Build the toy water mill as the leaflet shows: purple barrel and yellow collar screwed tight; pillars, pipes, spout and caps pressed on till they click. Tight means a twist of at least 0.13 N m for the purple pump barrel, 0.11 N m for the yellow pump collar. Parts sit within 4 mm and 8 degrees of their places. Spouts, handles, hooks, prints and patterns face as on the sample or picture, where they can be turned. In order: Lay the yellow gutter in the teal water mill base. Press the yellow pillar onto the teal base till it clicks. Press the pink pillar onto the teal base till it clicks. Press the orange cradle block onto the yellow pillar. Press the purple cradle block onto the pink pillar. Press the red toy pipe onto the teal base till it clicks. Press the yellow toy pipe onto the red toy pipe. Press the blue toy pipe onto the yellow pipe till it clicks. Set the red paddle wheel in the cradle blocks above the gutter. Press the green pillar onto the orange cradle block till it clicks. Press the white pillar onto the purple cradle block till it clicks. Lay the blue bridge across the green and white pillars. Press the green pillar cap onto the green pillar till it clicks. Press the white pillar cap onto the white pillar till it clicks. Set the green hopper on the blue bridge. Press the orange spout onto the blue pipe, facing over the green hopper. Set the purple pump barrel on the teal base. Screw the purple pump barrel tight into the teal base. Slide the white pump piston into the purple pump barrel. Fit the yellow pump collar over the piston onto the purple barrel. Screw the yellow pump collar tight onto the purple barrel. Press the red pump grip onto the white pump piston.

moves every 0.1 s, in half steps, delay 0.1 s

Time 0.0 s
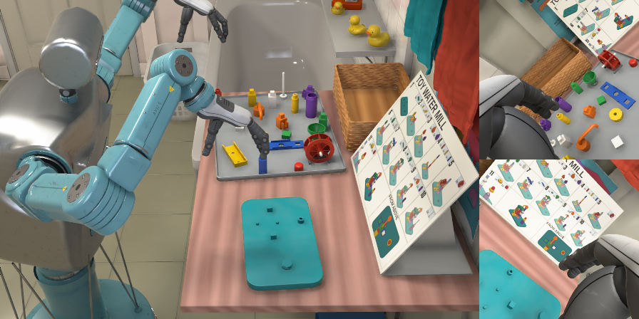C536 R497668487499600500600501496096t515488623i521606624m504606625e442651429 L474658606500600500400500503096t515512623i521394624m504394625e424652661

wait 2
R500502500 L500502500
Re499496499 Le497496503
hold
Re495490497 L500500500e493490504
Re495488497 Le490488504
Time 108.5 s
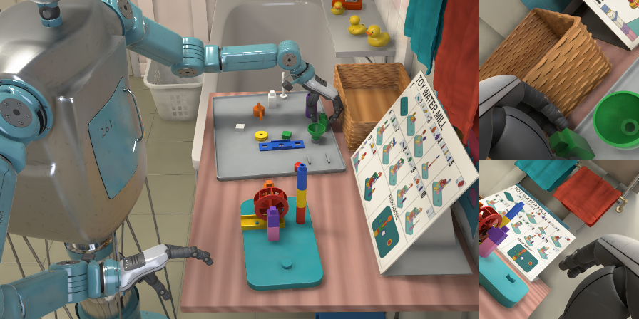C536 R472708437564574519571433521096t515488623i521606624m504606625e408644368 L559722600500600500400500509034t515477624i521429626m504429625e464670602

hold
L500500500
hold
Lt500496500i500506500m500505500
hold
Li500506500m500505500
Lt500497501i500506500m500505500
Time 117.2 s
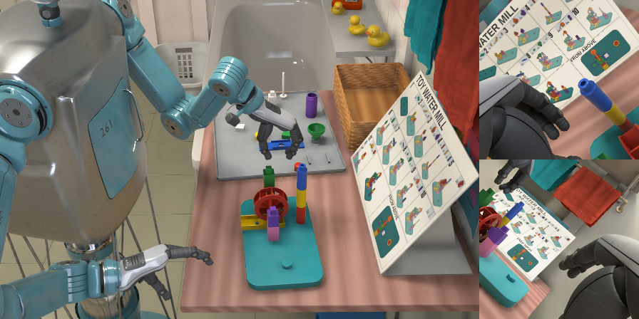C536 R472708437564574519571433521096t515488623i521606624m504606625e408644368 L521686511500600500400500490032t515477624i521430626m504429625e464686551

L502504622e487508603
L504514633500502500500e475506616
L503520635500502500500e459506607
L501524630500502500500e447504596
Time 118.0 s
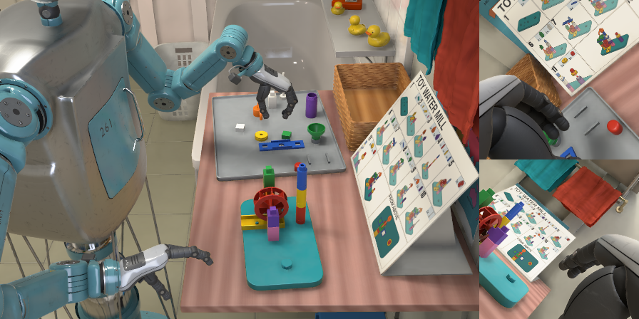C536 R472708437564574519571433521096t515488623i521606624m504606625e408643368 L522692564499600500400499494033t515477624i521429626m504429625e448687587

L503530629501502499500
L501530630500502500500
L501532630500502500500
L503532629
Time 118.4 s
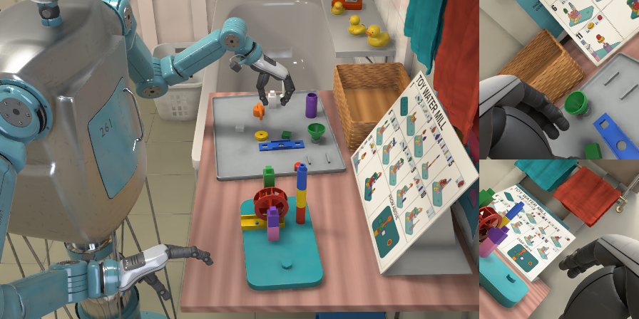C536 R472708437564574519571433521096t515488623i521606624m504606625e408643368 L523699591500600499400500496033t515477624i521429626m504429625e436684600

L503532629501502499500
L503532629e491480526
L500530620501502501500e502480523
L501528606
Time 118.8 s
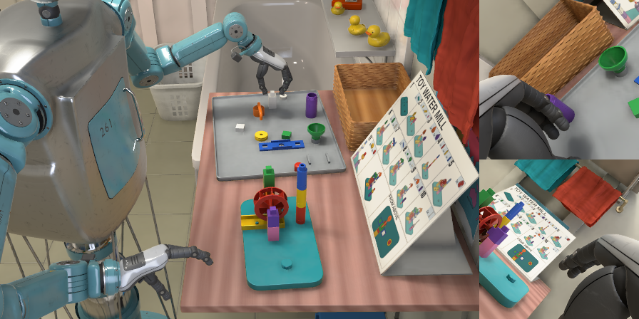C536 R472708437564574519571433521096t515488623i521606624m504606625e408643368 L523705618500600499400500497033t515477624i521429626m504429625e432679607

L503522584501502499500
L501516561
L501510534
L499504514
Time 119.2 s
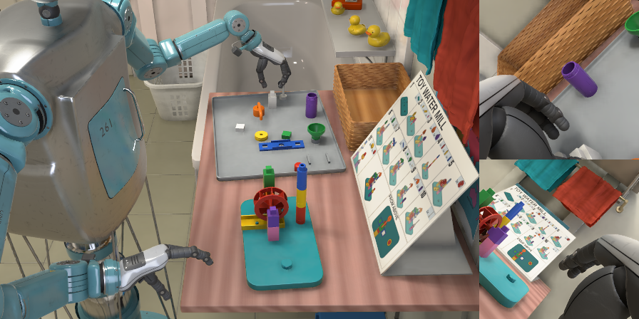C536 R472708437564574519571433521096t515488623i521606624m504606625e408643368 L523710634500600499400500499033t515477624i521429626m504429625e434675611

L500500503
hold
hold
L501518499
L501536499
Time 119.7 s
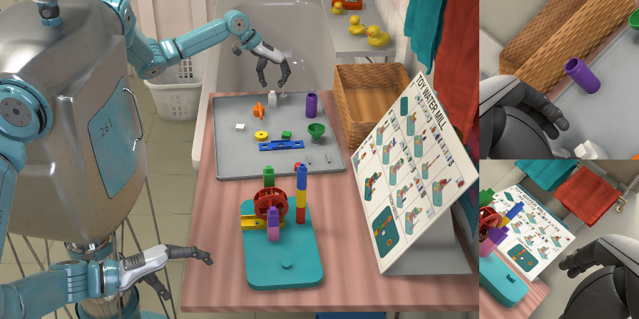C536 R472708437564574519571433521096t515488623i521606624m504606625e408643368 L523710635500600500400500499033t515477624i521429626m504429625e434675612

L500546500
L500544500
L500538500
L500528500
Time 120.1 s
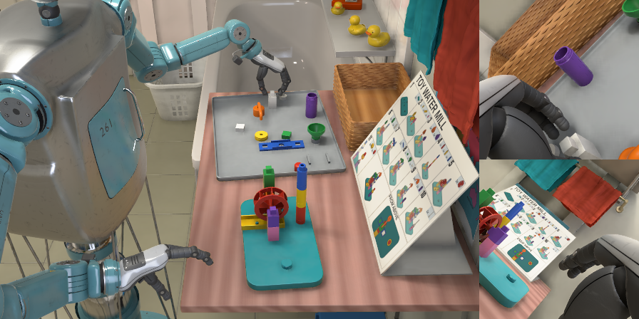C536 R472708437564574519571433521096t515488623i521606624m504606625e408643368 L524718635500600500400500499033t515477624i521429626m504429625e434677610

L500516500
hold
hold
hold
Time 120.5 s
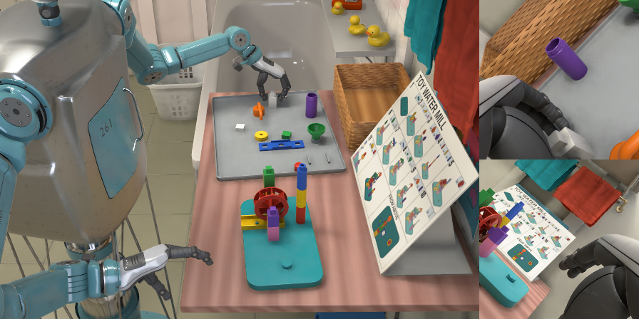C536 R472708437564574519571433521096t515488623i521606624m504606625e408643368 L524722635500600500400500499033t515477624i521429626m504429625e434678609

Lt500495500i500506500m500504500
hold
Lt500495500i500506500m500504500
Lt500496500i500506500m500504500
Lt500499500i500504500m500504500
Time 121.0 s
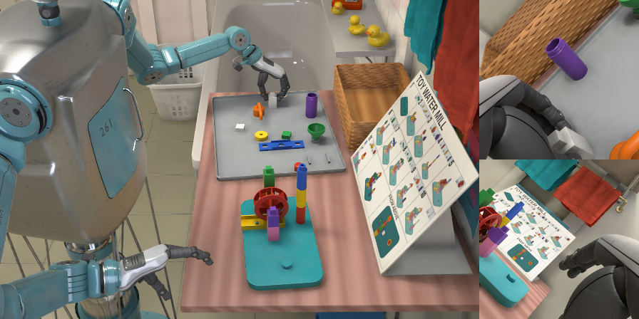C536 R472708437564574519571433521096t515488623i521606624m504606625e408643368 L524722635500600500400500499023t515473624i521436626m504434625e434678609

Lt500501500i500500499m500504500
Lm500505500
Lt501493499i500506499m500501500
Lt502482495i500513497m500503498
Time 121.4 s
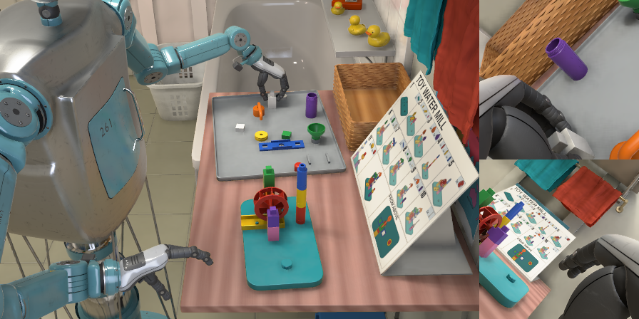C536 R472708437564574519571433521096t515488623i521606624m504606625e408643368 L524722635500600500400500499023t515474625i521436625m504437626e434678609

Lt502473491i499518494m500506497
L500486497t503471490i499519493m501508497
L500462497m501508497
L498436480500506500500
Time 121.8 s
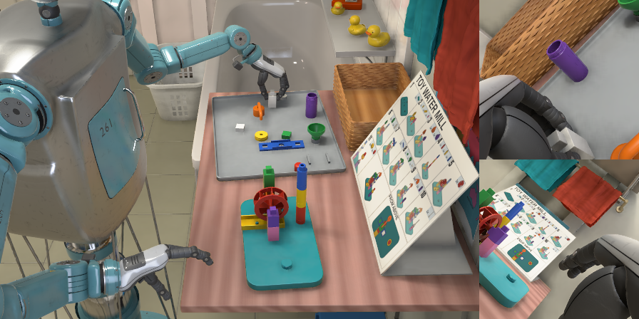C536 R472708437564574519571433521096t515488623i521606624m504606625e408643368 L524718635500600500400500499019t515471624i522438626m504437625e434677609

L497416449500514500500
L496414418500524500500
L497426395500530500500
L495442381499534501500
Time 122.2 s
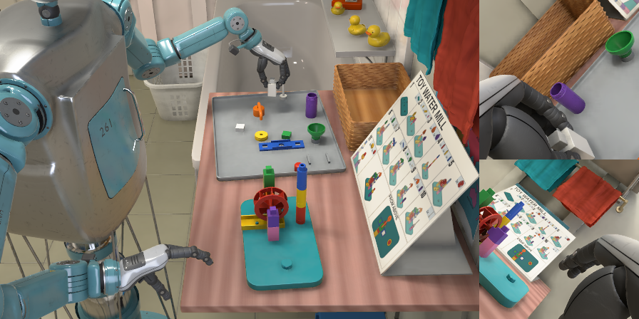C536 R472708437564574518571433521096t515488623i521606624m504606625e408643368 L523703623501600501401501511019t514471624i522438626m505437625e433675611

L494450376499536501500
L494456374499538501500
L494460371499538501500e532502493
L496464369499538501500
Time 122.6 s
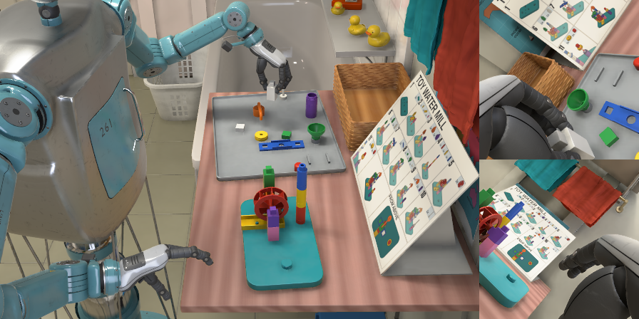C536 R472708437564574518571433521096t515488623i521606624m504606625e408643368 L522693597500600501407500536019t515471624i522438626m505437625e435674612

L494468368497540500500
L494472368497540500500
L494474368497538500500
L494474368499538501500e571504463
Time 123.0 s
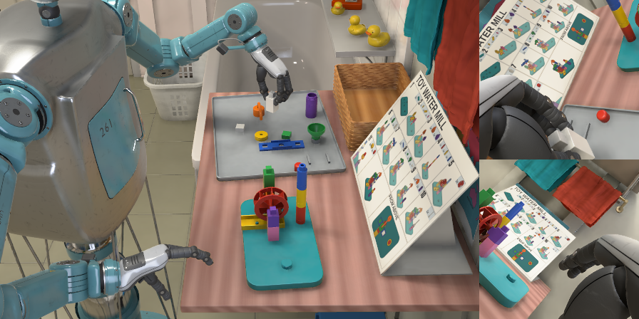C536 R472708437564574518571433521096t515488623i521606624m504606625e408643368 L521687569500600501420500560019t515471624i522438626m505437625e444674610

L496476367499540501500t505473490i498519492e577506448
L496478367499540499500e577506439
L494482368499538499500e573504432
L493484366497538500500e571502423
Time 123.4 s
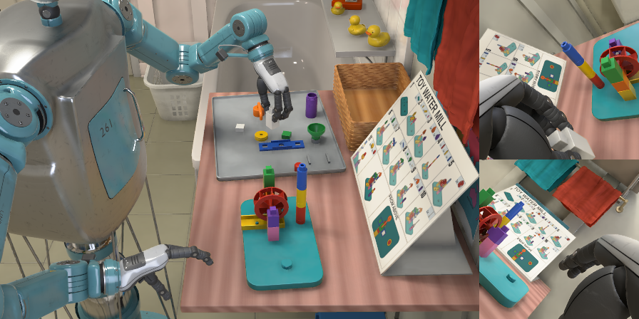C536 R472708437564574518571433521096t515488623i521606624m504606625e408644368 L519682538500600501443499582019t515471624i523438626m505437625e464675596

L496486367499538501500e567498413
L496492367499540501500
L493496366499540499500
L492504368499538499500
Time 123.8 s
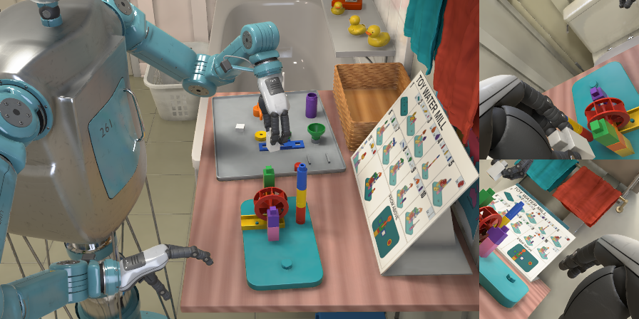C536 R472708437564574518571433521096t515488623i521606624m504606625e408644368 L518680513499600501465499594019t515471624i523438626m505437625e474674582

L493514369497536500500
L495534386497532500500
L496556415499524499500e506500449
L498564450499516499500e498502483
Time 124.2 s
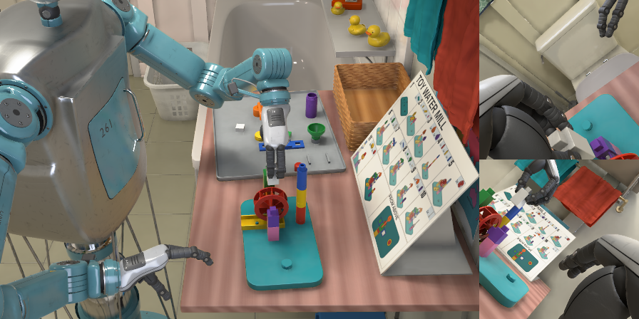C536 R472708437564574518571433521096t515488623i521606624m504606625e408644368 L517685488500600500490499599019t515471624i523438626m505437625e482672563

L501558480e493508501
L500540497
hold
L501504501
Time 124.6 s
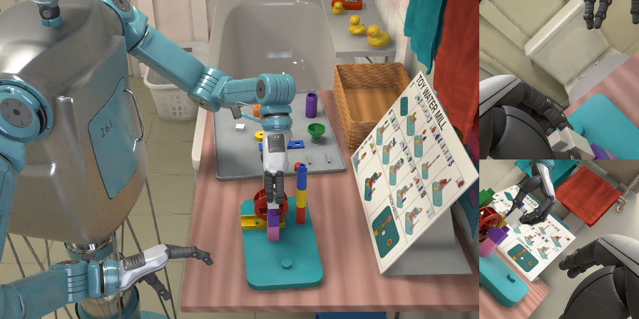C536 R472708437564574519571433521096t515488623i521606624m504606625e408644368 L517695483500600500495500600019t515471624i523438626m505437625e481673561

hold
hold
L500502500498494504500
L501506499497490505500
